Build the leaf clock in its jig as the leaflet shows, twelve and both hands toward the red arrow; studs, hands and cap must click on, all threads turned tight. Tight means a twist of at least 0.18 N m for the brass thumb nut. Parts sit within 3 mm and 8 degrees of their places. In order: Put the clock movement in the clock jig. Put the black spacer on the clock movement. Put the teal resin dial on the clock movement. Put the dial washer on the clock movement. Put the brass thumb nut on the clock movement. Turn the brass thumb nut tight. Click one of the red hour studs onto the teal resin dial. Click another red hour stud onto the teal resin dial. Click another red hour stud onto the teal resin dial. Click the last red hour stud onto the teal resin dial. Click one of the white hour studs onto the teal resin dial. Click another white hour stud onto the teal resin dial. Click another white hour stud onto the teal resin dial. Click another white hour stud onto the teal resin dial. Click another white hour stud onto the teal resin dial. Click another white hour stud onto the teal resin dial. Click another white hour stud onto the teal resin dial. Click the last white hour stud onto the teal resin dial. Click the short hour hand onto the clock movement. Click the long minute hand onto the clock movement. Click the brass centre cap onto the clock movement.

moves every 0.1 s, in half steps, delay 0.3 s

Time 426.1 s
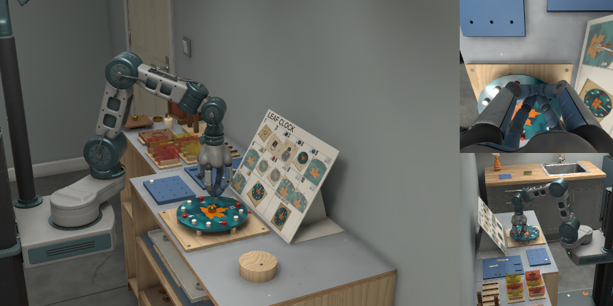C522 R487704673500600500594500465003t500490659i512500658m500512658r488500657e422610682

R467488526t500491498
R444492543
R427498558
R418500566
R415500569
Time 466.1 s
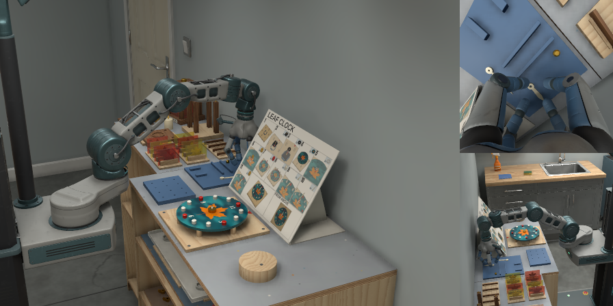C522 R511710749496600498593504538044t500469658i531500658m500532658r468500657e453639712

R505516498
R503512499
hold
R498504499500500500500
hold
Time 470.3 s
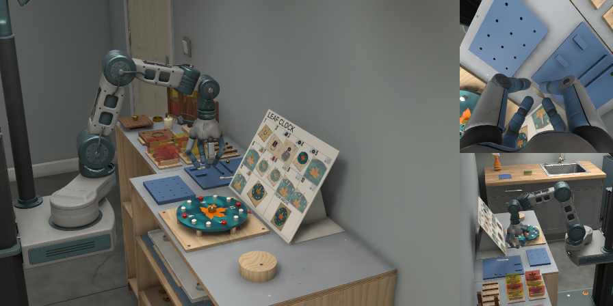C522 R478698712497600499594503535039t500471657i521500655m500529657r479500655e414611693

R527500397
R530500396500498500500
R531500394500496500500
R530500396
R530500400498498499500
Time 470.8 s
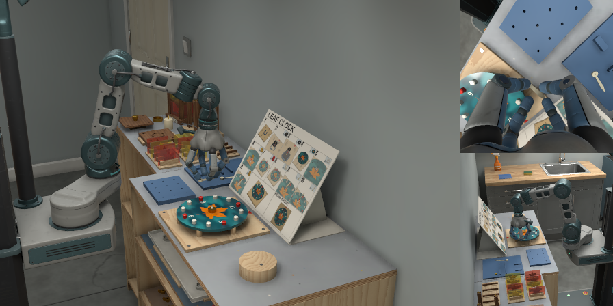C522 R481698687496600499593504538039t500471657i521500655m500529657r479500655e416609686

R528500408498496499500
R520502429
R513504454
R506504479
hold
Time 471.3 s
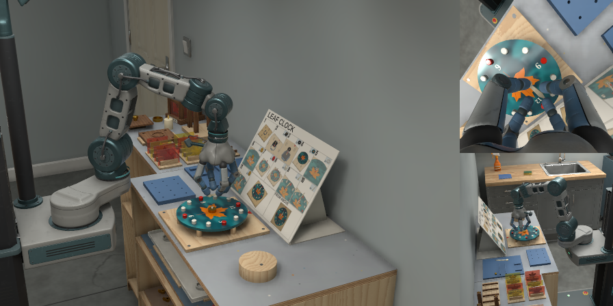C522 R489698660496600499591504541039t500471657i521500655m500529657r479500655e425610677

hold
hold
R499508502e502506505
R500514500
R499516502
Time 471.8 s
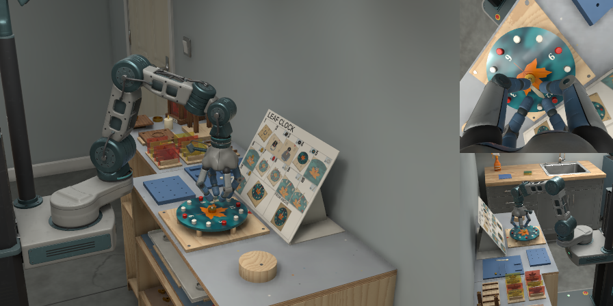C522 R491698653496600498591504541039t500471657i521500655m500529657r479500655e428611675

R500514500
R500510500
hold
hold
hold
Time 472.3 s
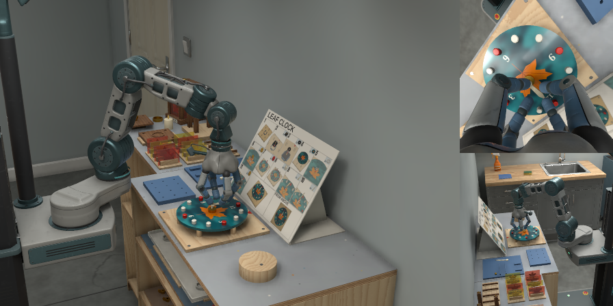C522 R491702654496600498591504541039t500471657i521500655m500529657r479500655e429611675

R500502500
R500506500
R500508500
R503508499
hold
hold
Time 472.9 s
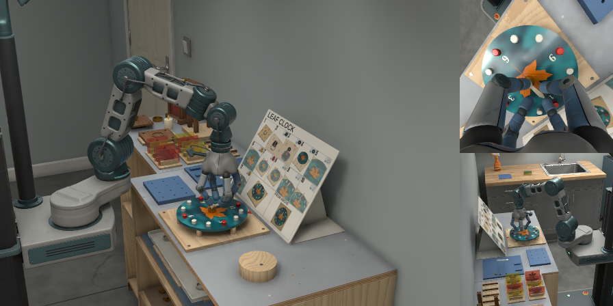C522 R491702654496600498591504541039t500471657i521500655m500529657r479500655e429612675

Rt500504499m500494498
Rt500501500m500498499
Rt500499500i501500500m500501500r499500500
Rt500497500i504500500m500504500r496500500
R502504501t500495500i506500500m500506500r494500500
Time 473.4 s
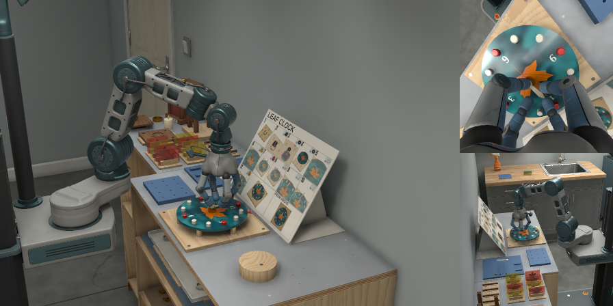C522 R491703654496600498591505541039t500471657i521500655m500529657r479500655e429612675

Rt500495500i510500502m500505500r491500502
Rt500495500i509500502r491500502
Rt500499500i508500502r492500502
R498498499
R494488498i503500501r497500501
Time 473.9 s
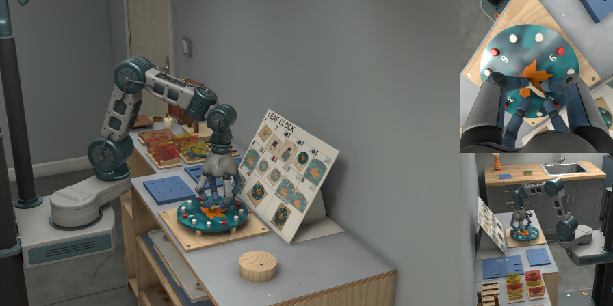C522 R491703654496600498591504541050t500465657i528500655m500534657r472500655e429612675

R488480493501500498500t500504500i498500501m500496500r502500501
R477482487502500494500t500501500i499500500m500498500r500500501
R471488487505498493500t500504499i494500498m500493498r506500498
R479492492t500501500i498500500m500498500r502500500
Rt500504499i494500498m500494498r506500498
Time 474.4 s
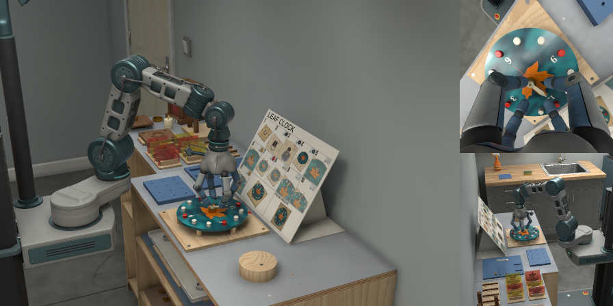C522 R489701653497600498591503541048t500467657i533500657m500534657r467500657e427611675

Rt500500501i501500500m500500501r500500501
Rt500503499i496500499m500495499r505500499
R499500497500504500500t500500501i500500501m500500501r500500501
R501502498500516500500t500504501i499500502m500498501r503500501
R500502500500526500500t500510501i492500502m500491501r510500501
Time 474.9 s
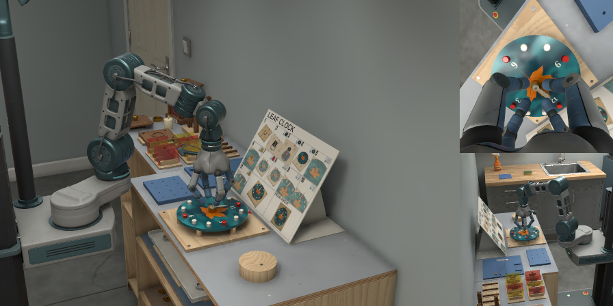C522 R486699651500600500591500542041t500469657i529500656m500529656r471500657e422610675

R500502500500532500500t500512500i490500501m500489501
R500502500500534500500t500504499i497500499m500497499r502500499
R501502498500534500500t500505498i493500497m500493497r506500497
R501502498500534500500t500503500i496500500m500497500r503500500
R500502500500534500500t500504499i495500499m500494499r505500499
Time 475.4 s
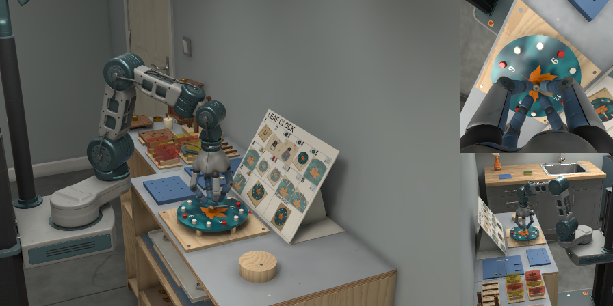C522 R486700651500600500597500523021t500480658i521500658m500520658r480500658e423610675

R500502500500534500500t500505498i493500497m500492497r507500497
R500502500500534500500t500501501i499500501m500500501r501500501
R500504500500534500500t500501500i498500500m500499500r501500500
R501504498500534500500t500502499i496500498m500496498r504500498
R501502498500532500500t500499500i501500501m500502501r498500501
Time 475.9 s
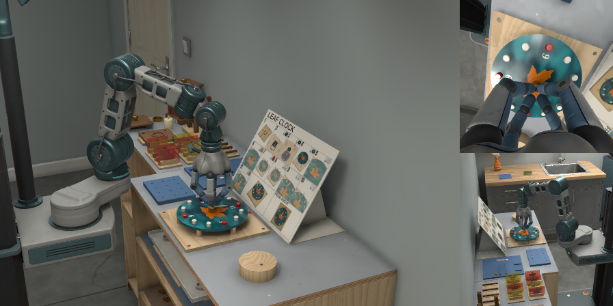C522 R486700651500600500600500491010t500485656i515500655m500513655r486500655e423610675

R501500498500520500500
R500500500t500498502
Rt500499501
Rt500504501i496500501m500497501r503500501
Rt500505500
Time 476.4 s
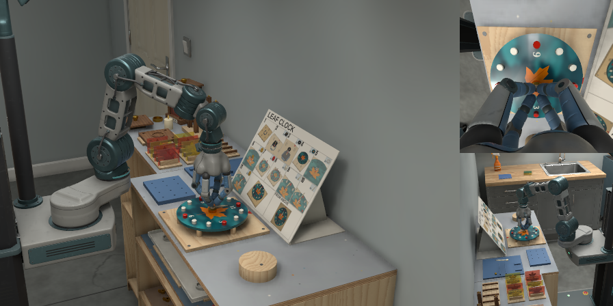C522 R486701651500600500594500466012t500484657i515500657m500515656r485500656e423610675

Rt500505500i495500500m500496500r504500500
Rt500506500i494500500m500495500r505500500
Rt500505500i494500500m500494500r505500500
Rt500506500i494500500r505500500
R500502500i494500498m500494499r507500499
R500506500t500507496i491500495m500492496r507500496
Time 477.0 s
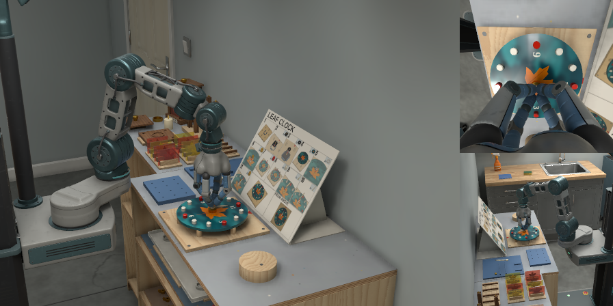C522 R486701651500600500594500467005t500489658i512500659m500512658r487500658e423610675

R500510500t500508496i490500495m500491496r508500496
R500512500
R500514500i490500495m500491496r508500496
R500514500t500508496i488500494m500489494r511500495
R501518498t500511495i484500492m500485492r515500493
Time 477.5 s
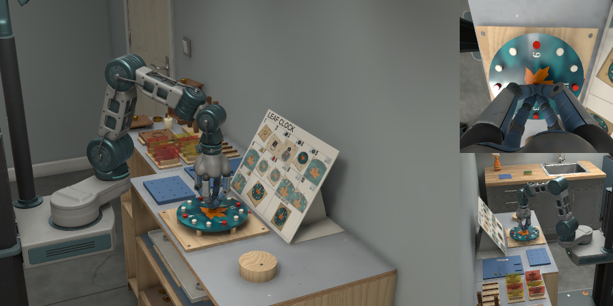C522 R486703651500600500594500467001t500491659i510500659m500511659r489500659e424610675

Rt500512494i484500492m500484491r517500491
hold
R501510498
R501504498t500508496i488500494m500488494r510500495
R501502498t500503499i496500498m500496498r503500498
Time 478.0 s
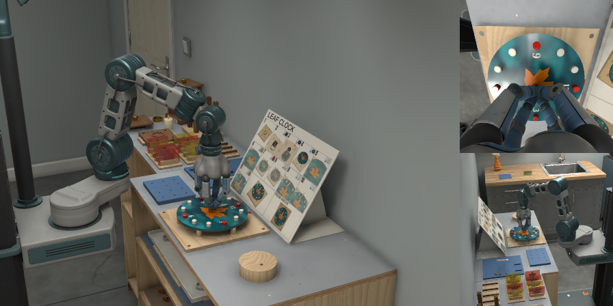C522 R486703651500600500594500467000t500493658i507500658m500510659r492500658e424610675

Rt500499500i501500500m500501500r499500500
Rt500497500i503500500m500504500r497500500
Rt500495500i505500500m500506500r495500500
Rt500486500i515500499m500514499r486500499
Rt500486500i516500499m500509499r490500500
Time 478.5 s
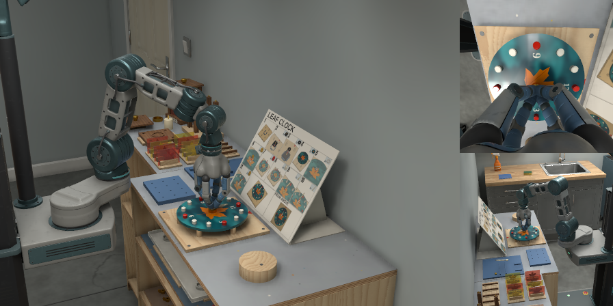C522 R486703651500600500594500467000t500492659i508500659m500510659r491500658e424610675

Rt500492499i516500499
Rt500499499i505500500r498500500
Ri498500500m500499500
R500500500m500499500
R500504500
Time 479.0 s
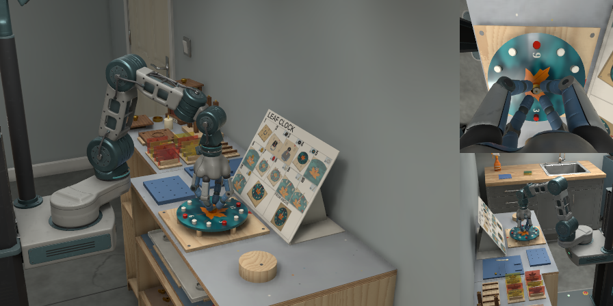C522 R486704651500600500594500467024t500478658i524500657m500521658r479500658e424610675

R500510500
R500510500
R500508500
hold
hold
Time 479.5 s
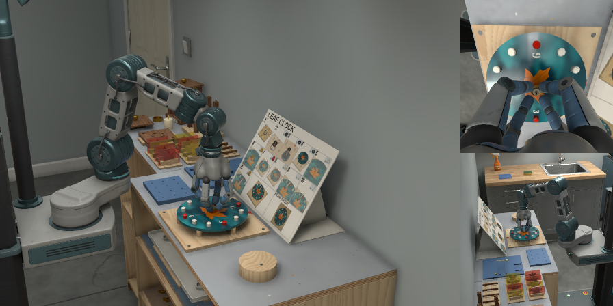C522 R486705651500600500594500467022t500479658i521500657m500520658r479500658e424610675

hold
Rt500505500i496500500m500494500r505500500
hold
Rt500505500i495500500m500494500r505500500
Rt500501500i498500500m500499499r505500500
Rt500503498i497500498m500495497r504500498
Rt500504498i494500497m500492496r506500497
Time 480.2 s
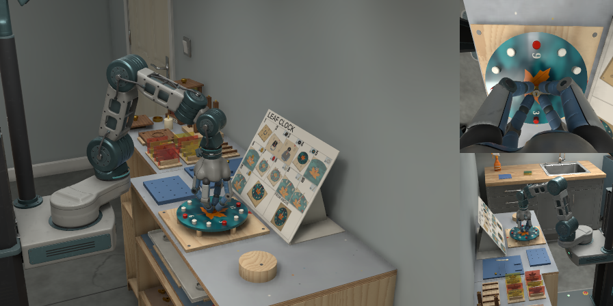C522 R486705651500600500594500467016t500482658i519500657m500517658r482500658e425610675

hold
Rt500504498m500493497r506500497
R500498500m500494498r504500498
R500496500t500503499i497500499m500495498
R500492500
R500490500
R500492500m500495498r502500499
Rr501500500
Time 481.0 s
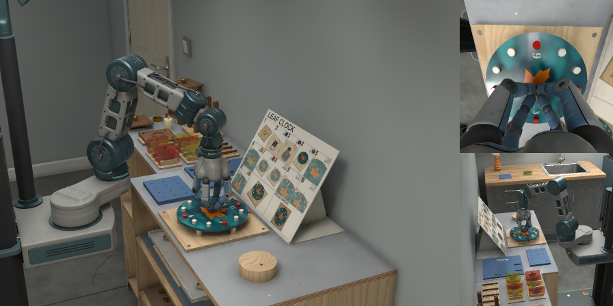C522 R486705651500600500594500467011t500485657i516500657m500515658r485500657e425610675

Ri499500499
Rt500503501i498500501m500498501r502500501
Rr502500501
Rt500503501m500497501r503500501
Rt500505500i496500501m500495500r504500500
Rt500506500i495500500m500494500r506500500
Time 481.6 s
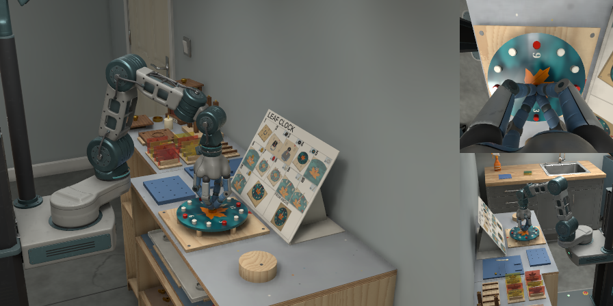C522 R486704651500600500594500467005t500488657i514500656m500511657r487500657e424610675

Ri494500500r507500499
Ri493500499
Rt500506496i493500496m500492495r507500495
Rt500508495i491500494m500490494r509500494
Rt500508496i492500495m500491495r509500495
R500502500500492500500t500505498i494500497m500494497r507500497
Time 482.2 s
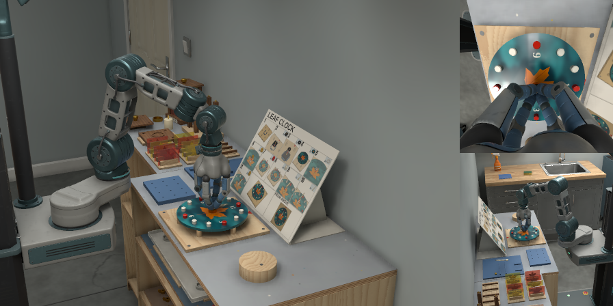C522 R486703651500600500594500467001t500490659i512500659m500510659r489500659e424610675

R500500500500480500500t500494499i504500499m500505499r496500499
R500498500500470500500t500486500i515500499m500517499r485500499
R500494500500466500500t500483499i518500499m500522500r481500499
R500492500500464500500t500484499m500516499
R500492500500466500500
R500492500500466500500
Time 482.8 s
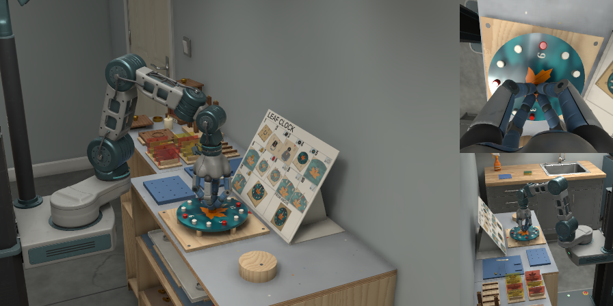C522 R486703651500600500598500482017t500482659i519500658m500518658r482500658e424610675

R500492500500466500500
R500492500500466500500
R500494500500466500500
R500496500500466500500
R500496500500466500500
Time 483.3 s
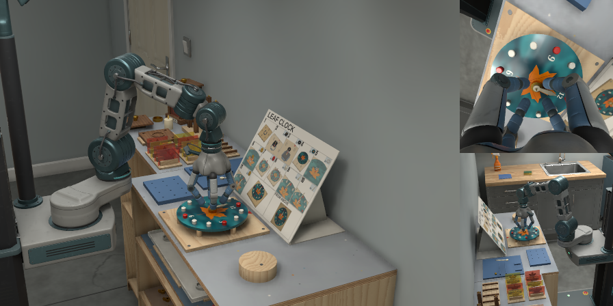C522 R486701651500600500599500515042t500470657i530500658m500530657r469500658e423610675

R500496500500474500500
hold
hold
R500500500500500500500
hold
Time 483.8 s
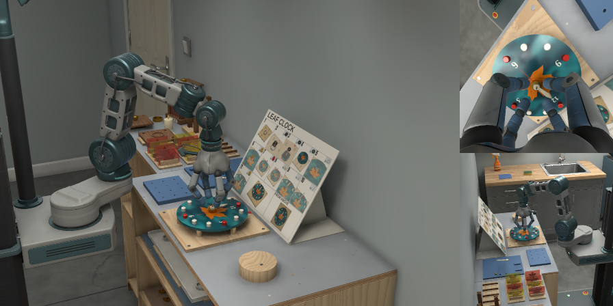C522 R486699651500600500591500541042t500469657i530500658m500530657r469500658e423609675

R500498511500506500500t500512500i488500500m500489500r513500500
R502496530500516500500
R504494557500522500500t500512500i488500500m500488500r513500500
R507496584500524500500t500502499i496500499m500497499r505500498
R508498599500524500500t500504498i493500497m500493497r507500496e490508533
R510500606500522500500t500501500i498500499m500498500r503500499
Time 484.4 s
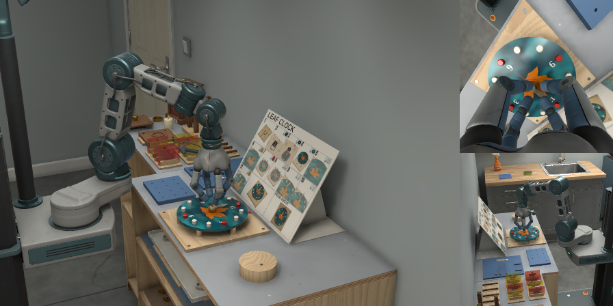C522 R486699655500600500594500534024t500479658i521500658m500522657r479500658e422609676

R509500608500522500500t500505499i494500498m500494498r506500498
R510500606500524500500
R508500605502524501500
R509500608503524499500t500499501i502500501m500502501r498500501
R510500606501524498500t500501500i499500500m500498500r501500500
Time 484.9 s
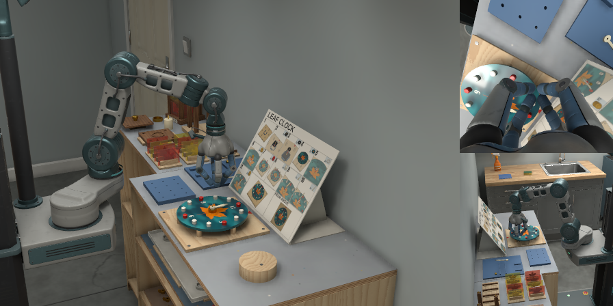C522 R489699682500600499599500513012t500484656i515500656m500515656r486500656e420611684

R510500606501524498500t500498501i502500501m500502501r498500501
R509502603503524499500t500502499i497500499m500497499r503500499
R508508593503524499500t500498501i503500502m500503502r496500502
R508520577502522501500t500501500i499500500m500498500r501500500
R505532562500522500500t500502499i498500499m500497499r502500499
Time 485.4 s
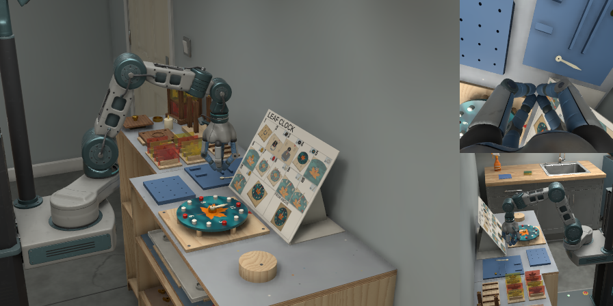C522 R491699711500600499600500490010t500485657i513500656m500514656r487500656e423613693

R504542540501520498500t500499501i502500501m500501501r498500501
R504544518503516499500
R500534504503508499500
R500516500
hold
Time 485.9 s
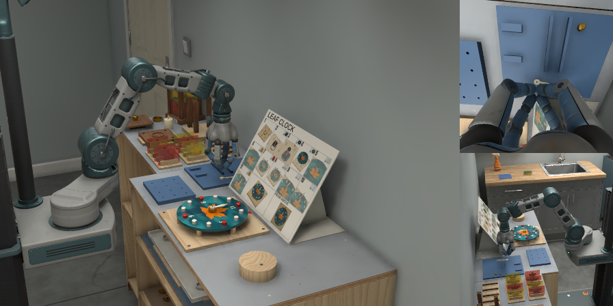C522 R492706728500600499596500470009t500486657i513500656m500513656r487500656e429618701

R498498499500500500500
R501500498
R501506498
R501516498
R500524500
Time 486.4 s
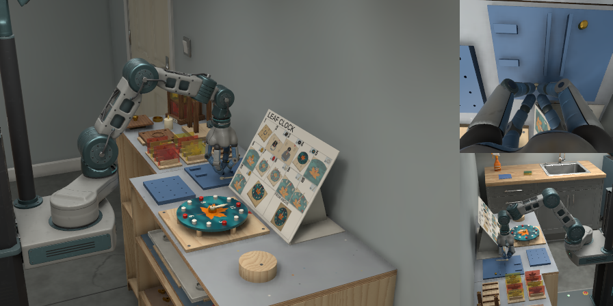C522 R492709728500600500595500468012t500484658i516500657m500515657r485500657e430619702

R500524500
R494518498
R484508496
R477502494
R472500494e474494501
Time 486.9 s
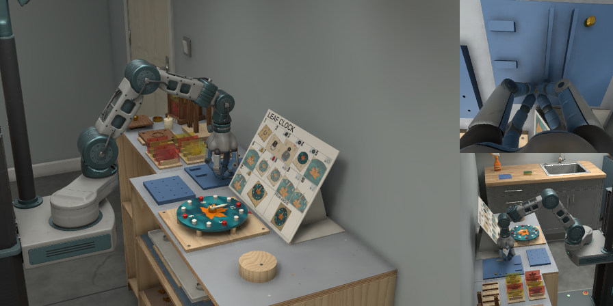C522 R492714728500600500595500468012t500484658i516500657m500515657r485500657e431620702

R472500494
R472498494
R475500493
R477500494
R482500496
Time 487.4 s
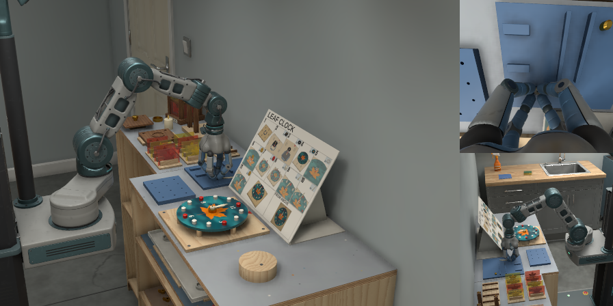C522 R485715727500600500595500468012t500484658i516500657m500515657r485500657e426619702

hold
R500498500
hold
R500492500t500488500i512500500m500512500r488500500
R500484500t500479499i524500500m500524500r476500500
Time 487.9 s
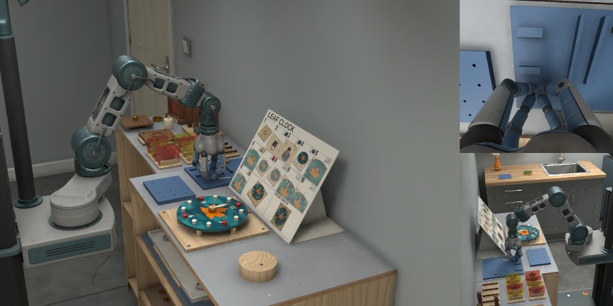C522 R481715726500600500595500468012t500484658i516500657m500515657r485500657e421617701

R502480501500496500500t500474500i526500500m500527500r473500500
R506482500500488500500
R510488502499480502500i510500500r490500500
R514492503499472502500
R518496504501468503500m500501500
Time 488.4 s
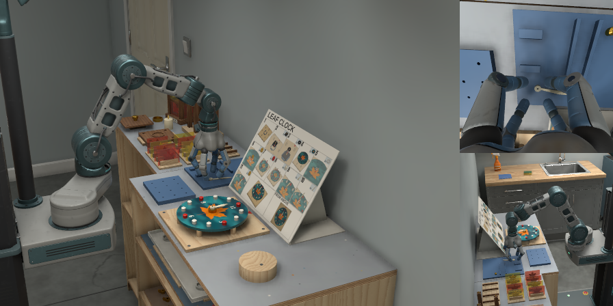C522 R481712726500600500596500470056t500462658i537500658m500537658r463500657e421616701

R518498504501468503500
R518500504499468502500
R518500504499466502500
R518500504501466503500
R520500503501468503500
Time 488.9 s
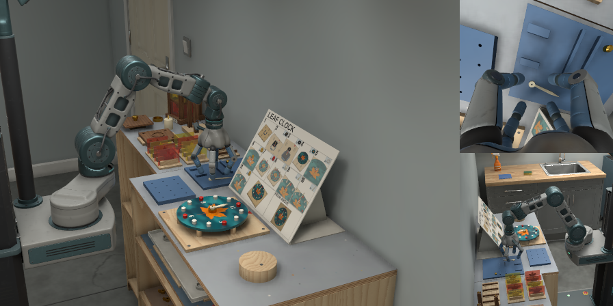C522 R486710727498600500600502497068t500457658i543500658m500543658r457500657e424617701

R514500503500474500500
hold
hold
hold
hold
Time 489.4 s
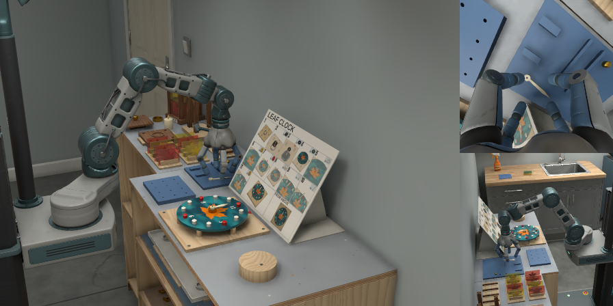C522 R490710728497600499597503524068t500456658i543500658m500543658r457500657e430619701

R502510501
R504520501500502500500
R504526501
R502524501
R500514500
hold
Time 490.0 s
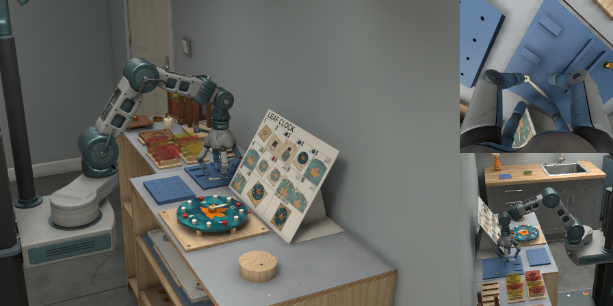C522 R490712728497600499597503524068t500456658i543500658m500543658r457500657e431619702

hold
Rt500506500i495500500m500495500r505500500
hold
Ri495500500
Rt500505499i496500500m500495500r504500500
Rt500502500i499500500m500499500r501500500
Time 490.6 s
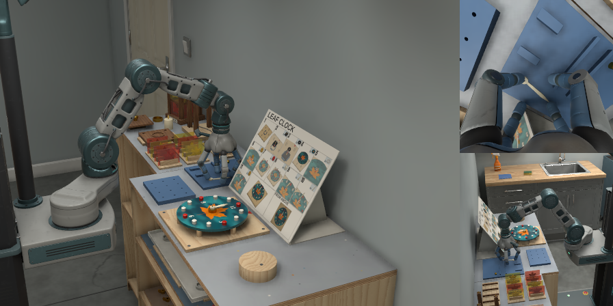C522 R490715728498600499597502523067t500457658i543500658m500543657r457500657e431620702

Rt500505498i495500498m500494498r505500498
Rt500506498i493500498m500492498r507500498
hold
Rr504500499
hold
R503498499
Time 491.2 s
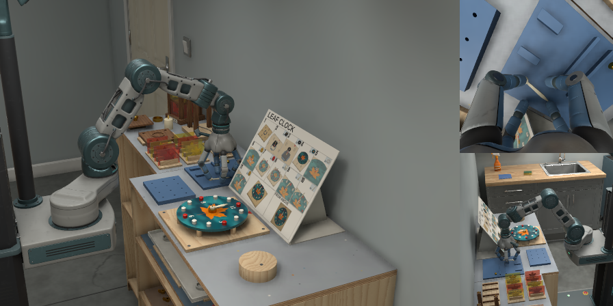C522 R490715728497600499597503523061t500461657i535500656m500541657r465500656e431620702

R503490499
R500482500
R498476499
R500480500
hold
